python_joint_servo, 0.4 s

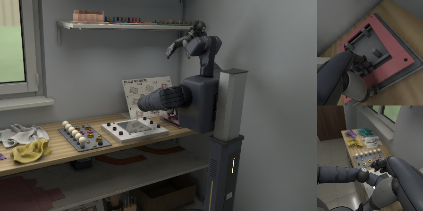R joints 104 28 -33 113 -68 97 -109, 288 -29 1269, -32 38 -87, 76 65 0, 96, tips 15 -12 123, 21 106 124, 4 106 125, -13 107 122, -28 104 102. L joints 68 -12 -77 53 82 -62 -37, 501 -224 788, 1 5 -100, 9 99 5, 27, tips 15 -27 124, 23 -69 125, 7 -69 125, -10 -41 59, -21 -40 54. Torso joints 609. Base. Camera -973 1262 1503, 71 -65 -28, -66 -75 5
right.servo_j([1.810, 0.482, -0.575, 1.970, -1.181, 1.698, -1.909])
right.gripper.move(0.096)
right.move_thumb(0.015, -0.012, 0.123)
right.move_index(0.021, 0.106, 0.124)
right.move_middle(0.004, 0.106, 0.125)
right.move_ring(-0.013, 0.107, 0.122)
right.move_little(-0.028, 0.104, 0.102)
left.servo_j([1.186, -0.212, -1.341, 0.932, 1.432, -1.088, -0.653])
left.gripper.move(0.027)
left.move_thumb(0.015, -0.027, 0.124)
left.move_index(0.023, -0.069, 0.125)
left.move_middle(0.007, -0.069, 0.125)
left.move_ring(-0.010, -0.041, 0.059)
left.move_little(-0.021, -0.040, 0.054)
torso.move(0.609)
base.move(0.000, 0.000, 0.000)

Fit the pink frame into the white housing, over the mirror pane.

right.servo_j([1.811, 0.483, -0.574, 1.969, -1.180, 1.699, -1.908])
left.servo_j([1.266, -0.158, -1.403, 1.011, 1.563, -1.036, -0.621])
left.gripper.move(0.012)
left.move_thumb(0.017, -0.046, 0.118)
left.move_index(0.022, -0.060, 0.123)
left.move_middle(0.006, -0.059, 0.121)
left.move_ring(-0.010, -0.042, 0.057)
left.move_little(-0.021, -0.040, 0.053)
